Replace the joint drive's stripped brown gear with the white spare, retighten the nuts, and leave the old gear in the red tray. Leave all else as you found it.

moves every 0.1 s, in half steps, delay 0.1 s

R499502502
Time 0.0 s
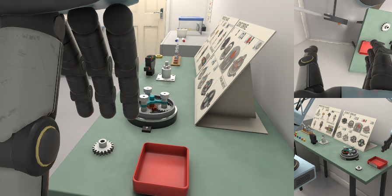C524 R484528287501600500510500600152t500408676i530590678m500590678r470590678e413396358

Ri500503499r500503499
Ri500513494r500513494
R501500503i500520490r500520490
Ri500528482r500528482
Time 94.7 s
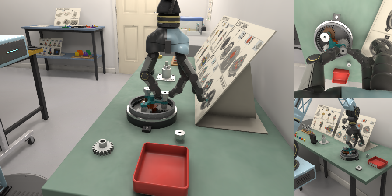C524 R513556391500600500600500508018t500478675i530594676m500520677r470600674e434403397

R500496507502418501500m500465483r500497501
R500496507502418501500
R499496509502418501500t500521491m500467484r500496502
R500496507502418501500t500520491m500469485r500497501
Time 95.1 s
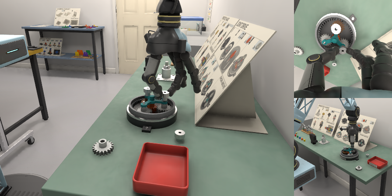C524 R513556391500600500577500564018t500477675i530594676m500519677r470597675e435404389

R499496506500418500500t500519492m500471487
R499496506501418498500t500518493m500473488
R499496506500420500500m500474489e493500449
R499496506502420501500t500518493m500475489
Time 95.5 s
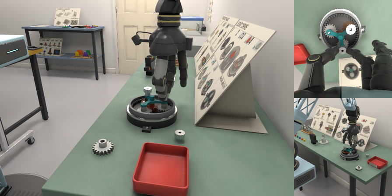C524 R513555391500600500527500596019t500476676i530594676m500519678r470595676e435404382

R500498504500418500500t500516494m500477490
R500496504500418500500t500515494m500480491
R500496504500418500500t500514495m500482493
R501498503500418500500t500512495m500484493
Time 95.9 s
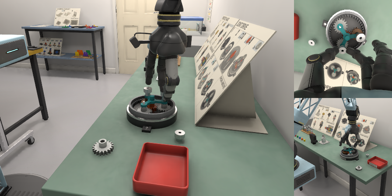C524 R513555392500600500467500594019t500476675i530594676m500519678r470595676e434405374

R500504500500418500500
R499504502500420500500t500512495m500483493
R499502502500420500500t500514495m500479491
R501498503500424500500t500516494m500475489
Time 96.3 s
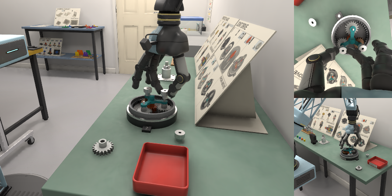C524 R513555392500600500424500564019t500477675i530594676m500520678r470595676e435407368

R501490503500452500500t500517493m500473488
R501480503
R501468505500504500500m500474488
R503464511502516501500
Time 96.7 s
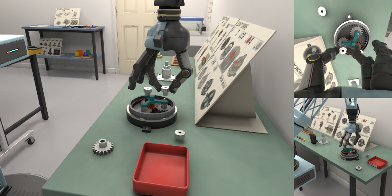C524 R513550392500600500409500541019t500478675i530594676m500520678r470595676e433407363

R508482526502536501500
R513506538500558500500t500517493m500472487
R516522551499572502500t500518493
R517524554499580502500
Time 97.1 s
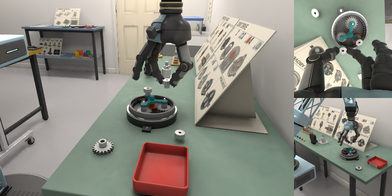C524 R515549397500600500425500567019t500478675i530594676m500520678r470595676e433406368

R517524554499582502500
R517524554498582499500
R517524554498582499500
R517524554500582500500
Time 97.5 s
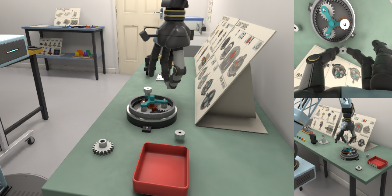C524 R519554408500600500477500597019t500478675i530594676m500520678r470595676e439408381

R517524554500582500500
R515528553500578500500
R515536546498566499500
R510546534498548499500
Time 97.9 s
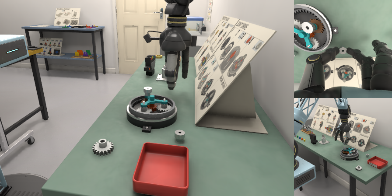C524 R523560420500600500540500592019t500478675i530594676m500520678r470595676e444412398

R505548519500526500500
R500544507
R500534500
R499524502
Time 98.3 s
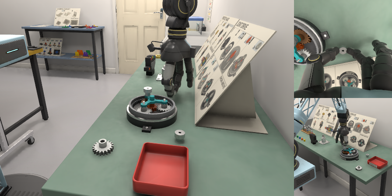C524 R523569422499600500550500587019t500478675i530594676m500520678r470595676e449417401

hold
hold
hold
Rt500509497m500486495
Rt500499500m500499500
